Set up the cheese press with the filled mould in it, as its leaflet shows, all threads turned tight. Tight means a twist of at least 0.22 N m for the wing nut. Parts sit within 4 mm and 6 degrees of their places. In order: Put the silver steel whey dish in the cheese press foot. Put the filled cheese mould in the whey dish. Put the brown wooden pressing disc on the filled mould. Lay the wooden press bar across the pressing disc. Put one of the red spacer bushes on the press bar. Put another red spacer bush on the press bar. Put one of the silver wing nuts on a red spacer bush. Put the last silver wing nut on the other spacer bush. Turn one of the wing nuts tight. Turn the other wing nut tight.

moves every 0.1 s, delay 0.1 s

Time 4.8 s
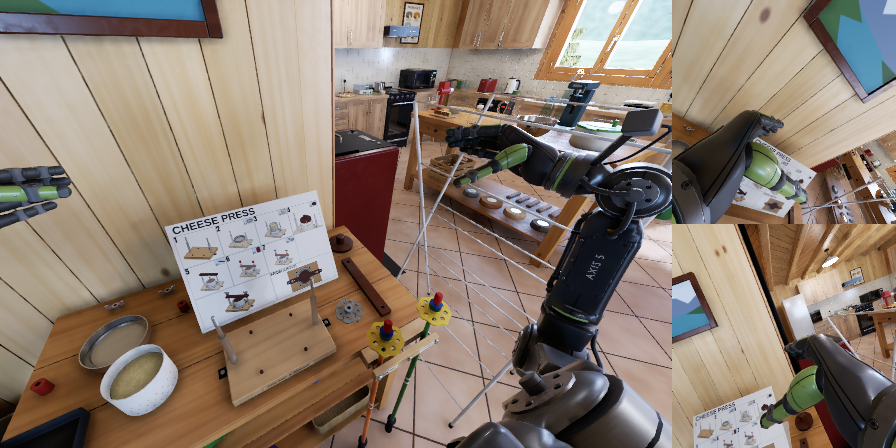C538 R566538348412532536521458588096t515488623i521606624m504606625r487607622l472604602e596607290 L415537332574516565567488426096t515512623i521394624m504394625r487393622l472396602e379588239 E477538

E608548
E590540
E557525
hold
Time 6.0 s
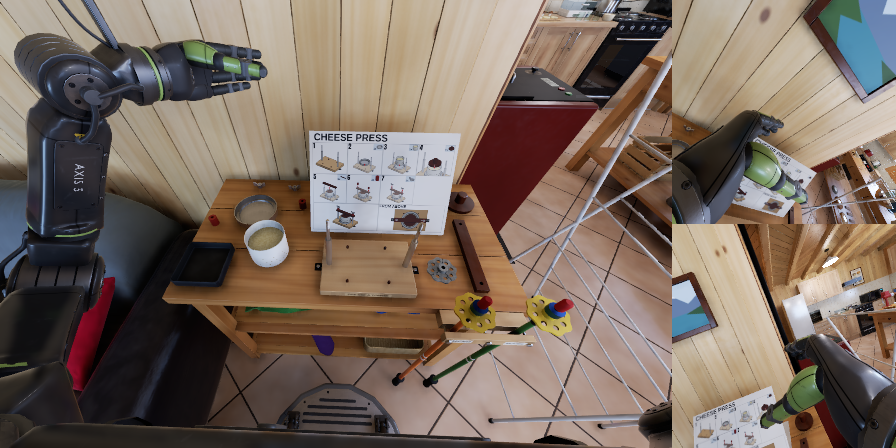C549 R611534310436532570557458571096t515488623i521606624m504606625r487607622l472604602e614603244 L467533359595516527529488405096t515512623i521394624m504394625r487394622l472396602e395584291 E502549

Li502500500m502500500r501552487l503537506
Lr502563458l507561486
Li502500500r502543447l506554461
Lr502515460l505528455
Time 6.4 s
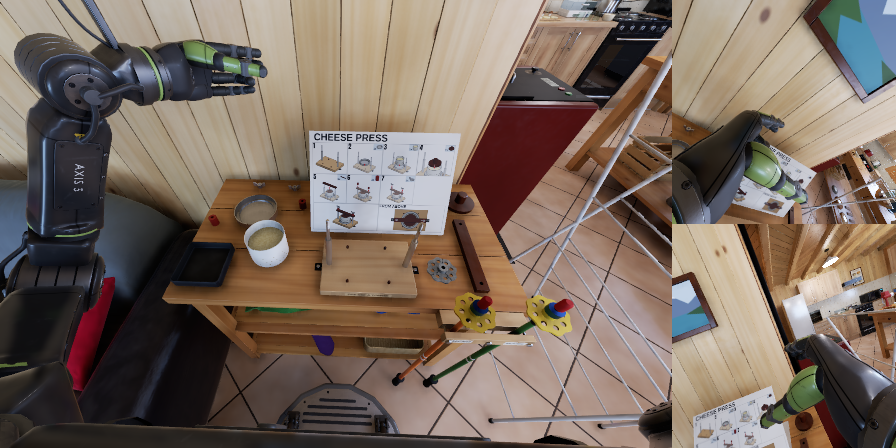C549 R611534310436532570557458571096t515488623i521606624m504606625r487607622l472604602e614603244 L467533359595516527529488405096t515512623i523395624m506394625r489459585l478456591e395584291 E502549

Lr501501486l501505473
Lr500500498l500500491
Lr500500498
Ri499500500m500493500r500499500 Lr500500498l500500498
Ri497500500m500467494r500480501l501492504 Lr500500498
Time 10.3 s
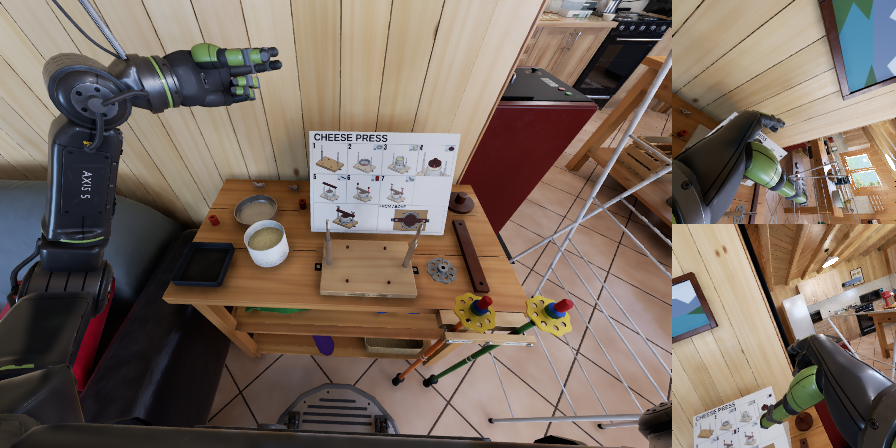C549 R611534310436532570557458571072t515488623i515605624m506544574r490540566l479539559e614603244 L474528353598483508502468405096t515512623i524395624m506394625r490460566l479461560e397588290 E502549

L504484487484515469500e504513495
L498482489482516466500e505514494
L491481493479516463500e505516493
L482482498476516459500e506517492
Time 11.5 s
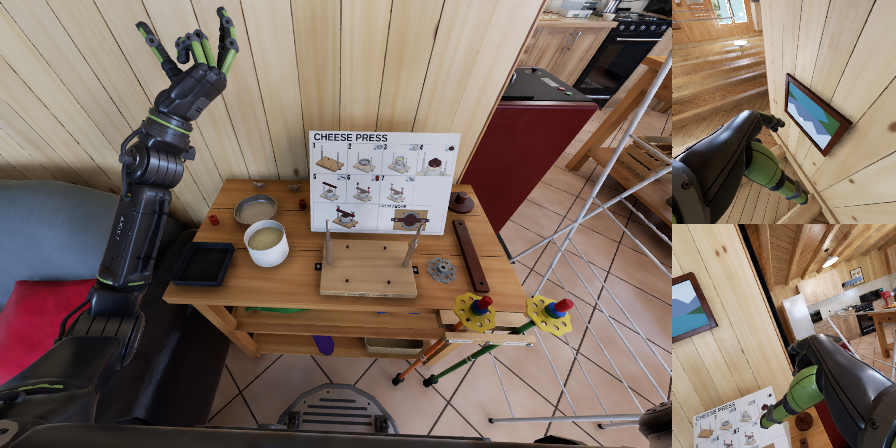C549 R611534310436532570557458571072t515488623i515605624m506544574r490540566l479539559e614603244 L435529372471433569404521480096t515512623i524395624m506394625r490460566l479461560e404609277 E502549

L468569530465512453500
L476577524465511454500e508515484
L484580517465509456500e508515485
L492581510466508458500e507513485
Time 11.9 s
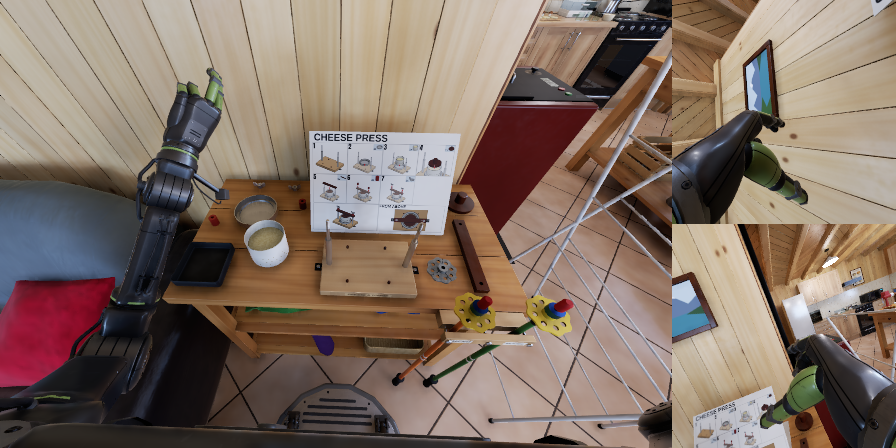C549 R611534310436532570557458571072t515488623i515605624m506544574r490540566l479539559e614603244 L424565384461504592433567468096t515512623i524395624m506394625r490460566l479461560e407615270 E502549

L498580502468506463500
L499577495469503469500
L499571490471502474500e500506486
L501562486474502478500e500505488
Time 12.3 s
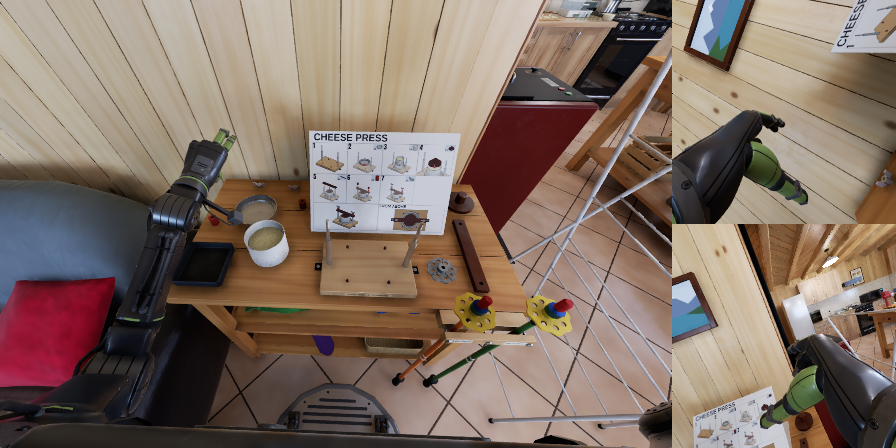C549 R611534310436532570557458571072t515488623i515605624m506544574r490540566l479539559e614603244 L424601382482560578465570438096t515512623i524395624m506394625r490460566l479461560e408619263 E502549

L504554483476502481500e500504489
L505545482479502484500e499503491
L506536483483501487500
L505527485486501489500
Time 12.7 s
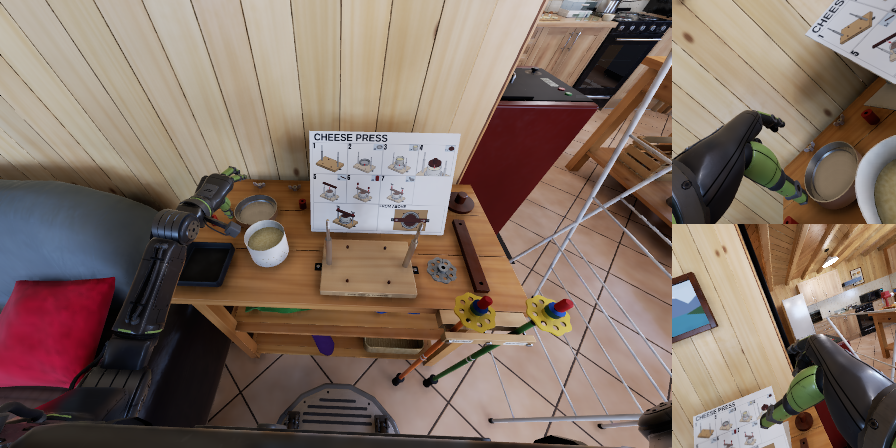C549 R611534310436532570557458571072t515488623i515605624m506544574r490540566l479539559e614603245 L428623374501583555480554419096t515512623i524395624m506394625r490460566l479461560e408621258 E502549

L504519488490501492500
L502511492494501495500
L501504496497500498500
L499500499
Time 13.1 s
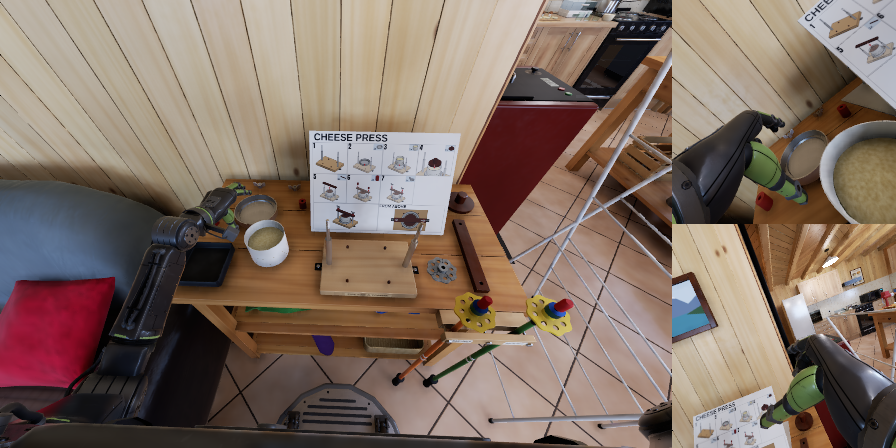C549 R611534310436532570557458571072t515488623i515605624m506544574r490540566l479539559e614603245 L430629370509588546483547413096t515512623i524395624m506394625r490460566l479461560e407621257 E502549

hold
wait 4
L499498499
hold
hold
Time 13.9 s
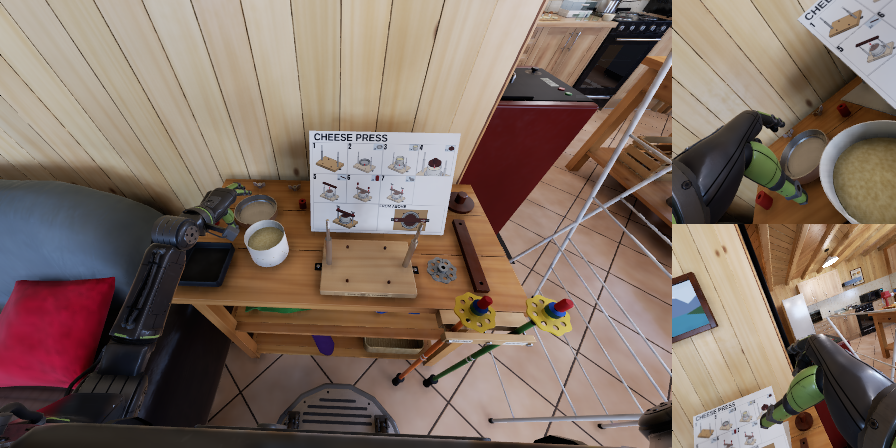C549 R611534310436532570557458571072t515488623i515605624m506544574r490540566l479539559e614603245 L429629370509588546483547413096t515512623i524395624m506394625r490460566l479461560e407621257 E502549

L499499499
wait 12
R498498500501499501500
R496495501501498504500
R493492503502496508500e499500502
R491489505504493512500e499501502
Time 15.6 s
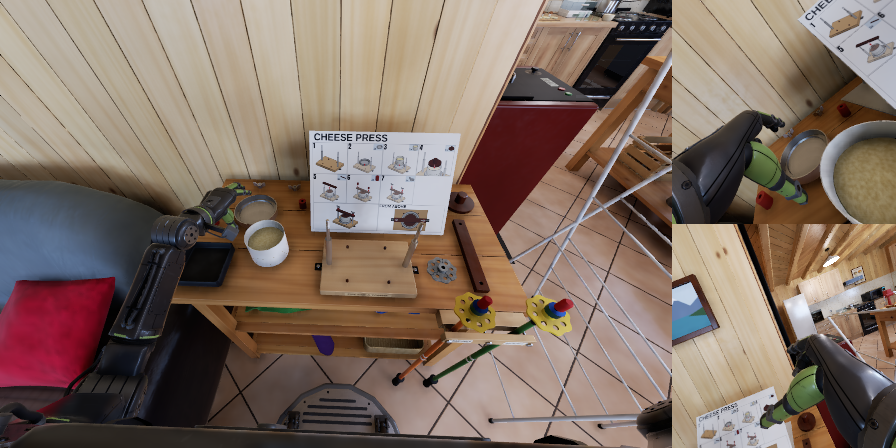C549 R610533310433528569557459572072t515488623i515605624m506544574r490540566l479539559e613603245 L429629370509588546483547413096t515512623i524395624m506394625r490460566l479461560e407621257 E502549

R489486507505490516500e498502504
R487482508505488520500e497502506
R487478508505486525500e496502507
R488476508505484530500e495503508
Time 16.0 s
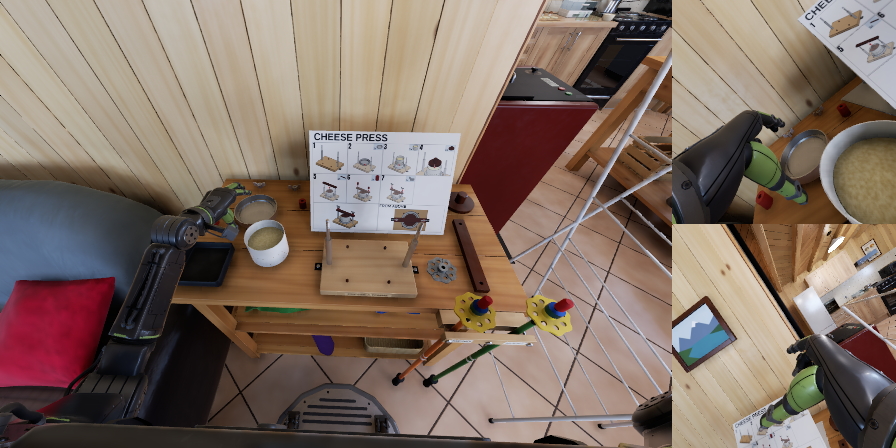C549 R605525314419504558554469578072t515488623i515605624m506544574r490540566l479539559e612604248 L429629370509588546483547413096t515512623i524395624m506394625r490460566l479461560e407621257 E502549

R491474508504481534500e494504509
R495473509503479539500e494504510
R501473511502476543500e493504510
R508475514500474547500e493503511
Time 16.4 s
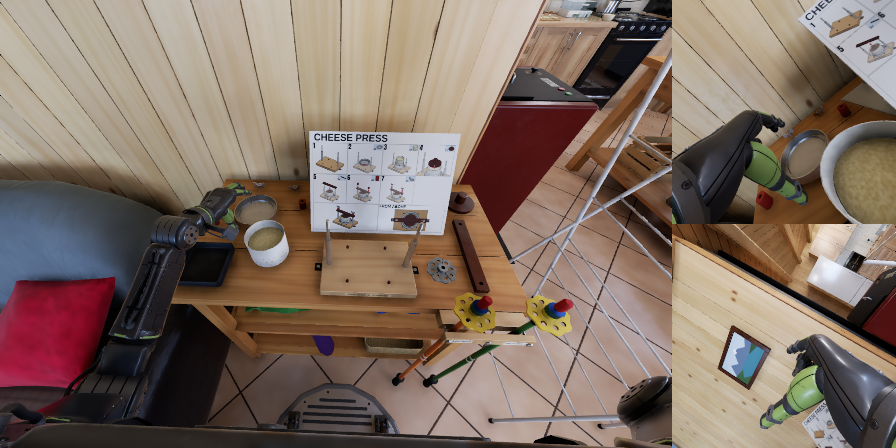C549 R602512317416455532540491591072t515488623i515605624m506544574r490540566l479539559e610605252 L429629370509588546483547413096t515512623i524395624m506394625r490460566l479461560e407621257 E502549

R516479518498472550500e492503512
R524487524496470553500e492503513
R530496532495468556500e492503513
R534507541493467559500e492502514
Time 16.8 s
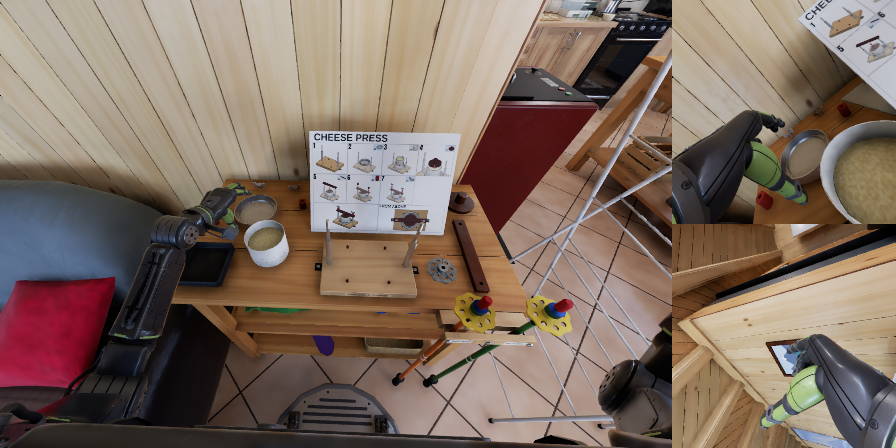C549 R613503326465407507495509599072t515488623i515605624m506544574r490540566l479539559e607606257 L429629370509588546483547413096t515512623i524395624m506394625r490460566l479461560e407621257 E502549

R535520549491467560500e491501514
R534534556490467563500
R531546559490468564500
R525557559491471565500
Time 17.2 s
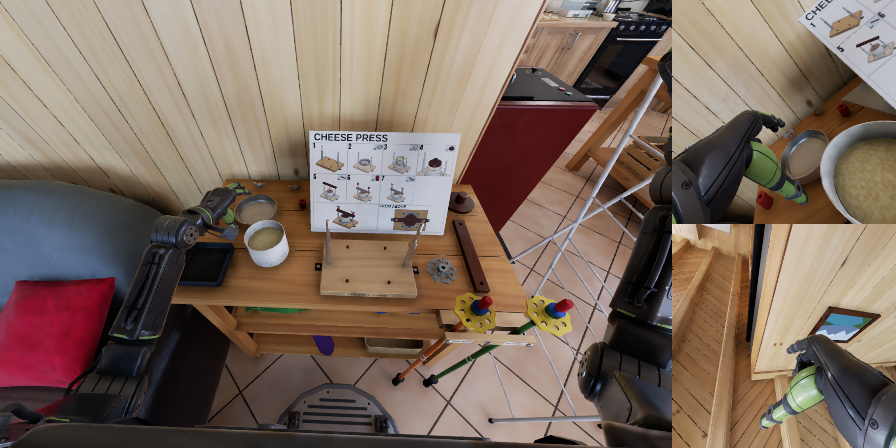C549 R631515349548415522445491583072t515488623i515605624m506544574r490540566l479539559e603606264 L429629370509588546483547413096t515512623i524395624m506394625r490460566l479461560e407621257 E502549

R518563555492475565500
R510566549493479563500e495495514
R503565541494483561500e499493511
R499563533495488559500e499492512
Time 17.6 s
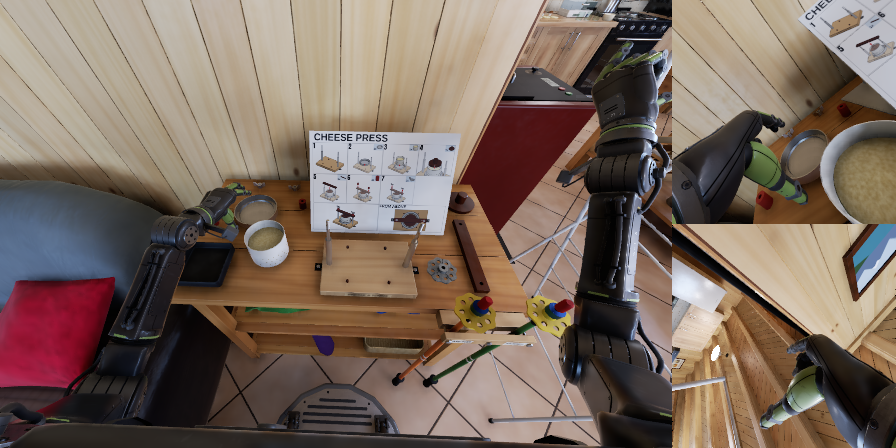C549 R640546374584488553450443566072t515488623i515605624m506544574r490540566l479539559e600604270 L429629370509588546483547413096t515512623i524395624m506394625r490460566l479461560e407621256 E502549

R494559527496492557500e498492513
R489555522496496555500e497492513
R485550516496500552500e497491512
R483545511496503548500e498491511
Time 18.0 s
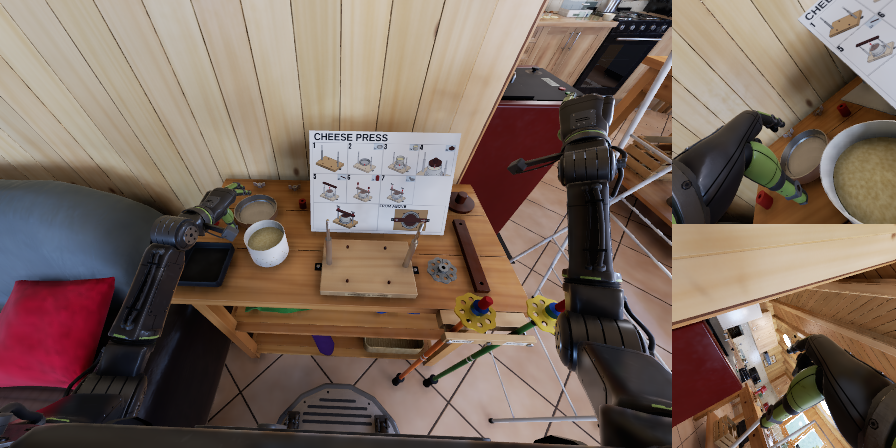C549 R635575386558555560503425566072t515488623i515605624m506544574r490540566l479539559e599601275 L429629370509588546483547413096t515512623i524395624m506394625r490460566l479461560e407621256 E502549

R482539507496505544500e498492510
R482535504495506541500e498492510
R482529502495508538500e498492510
R482525500494509533500e498493509
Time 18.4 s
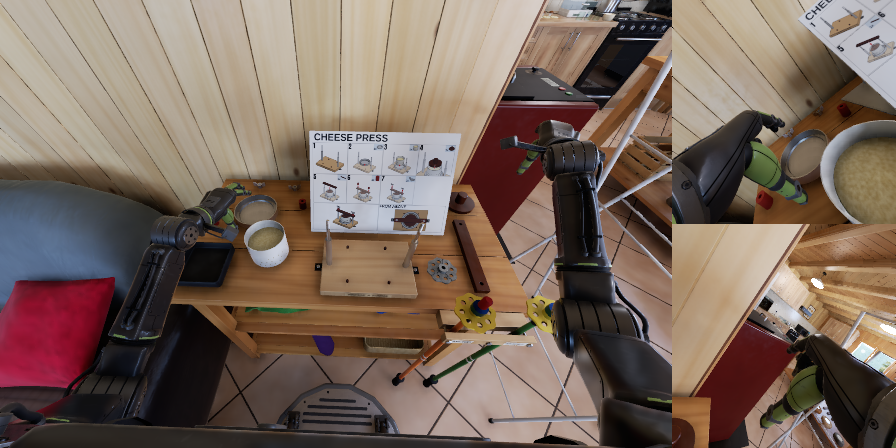C549 R626594389516584552552448568072t515488623i515605624m506544574r490540566l479539559e598598279 L429629370509588546483547413096t515512623i524395624m506394625r490460566l479461560e407621256 E502549

R482522498494509529500e498493508
R484517497494509525500e498493507
R486514496494508521500e498494506
R489511496495507516500e498495506
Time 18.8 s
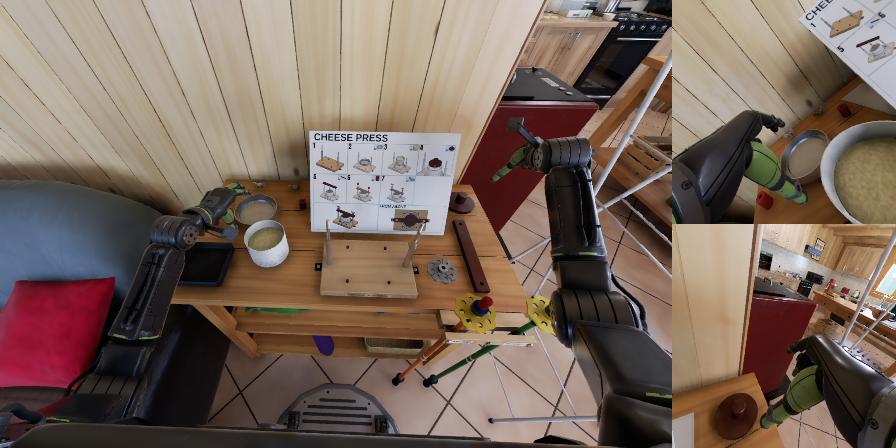C549 R617603389485588545576481562072t515488623i515605624m506544574r490540566l479539559e597596282 L429629370509588546483547413096t515512623i524395624m506394625r490460566l479461560e407621256 E502549

R491507497496506513500e498496505
R493505497497504510500e499497504
R495503498498503506500e499498503
hold
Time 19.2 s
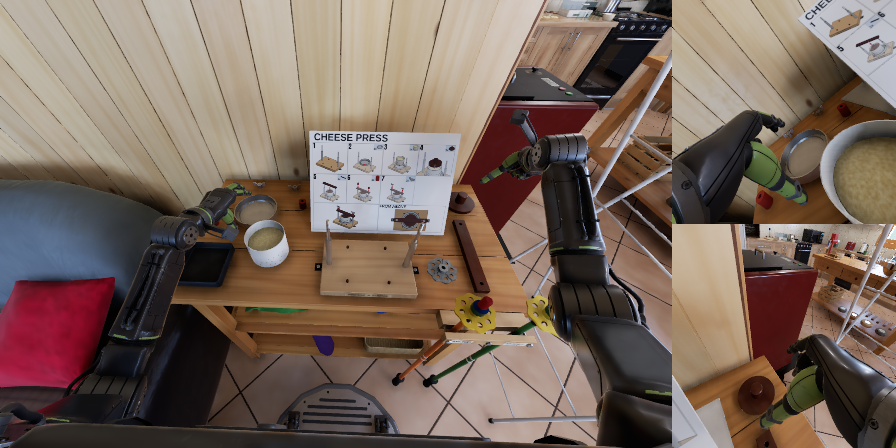C549 R613607388472587542582499557072t515488623i515605624m506544574r490540566l479539559e597595283 L429629370509588546483547413096t515512623i524395624m506394625r490460566l479461560e407621256 E502549

hold
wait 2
R500498498
R500497498
hold
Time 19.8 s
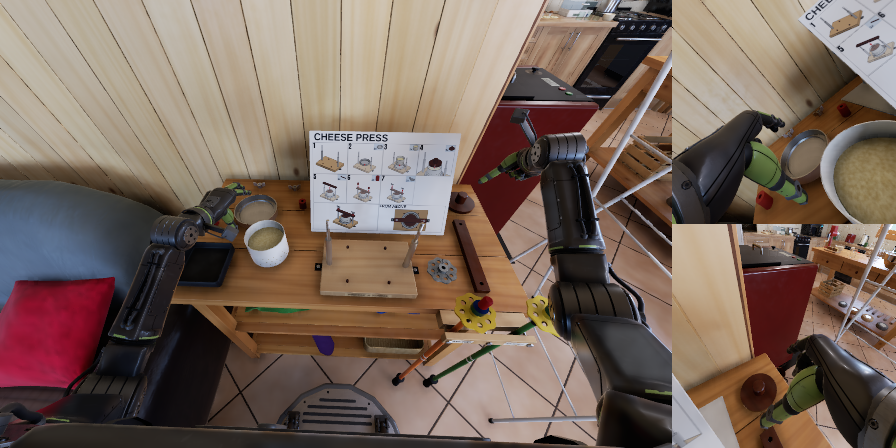C549 R613607388472587541583500556072t515488623i515605624m506544574r490540566l479539559e597595283 L429629370509588546483547413096t515512623i524395624m506394625r490460566l479461560e407621256 E502549

hold
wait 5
R499499498
hold
hold
